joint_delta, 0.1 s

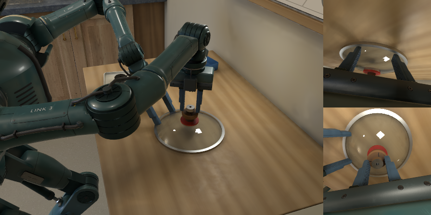R joints 98 9 -85 61 -86 99 -19, 549 -33 85, 0 0 -100, 95 -31 0, 34. L joints 110 31 -114 114 -106 47 -129, 481 23 24, 42 -36 -83, 65 76 0, 70. Torso joints 244. Base. Camera 394 -703 551, 9 82 -56, 99 -11 -1

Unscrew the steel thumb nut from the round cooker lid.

R508500483498513489792500 L495494495495492502504499 B500500500
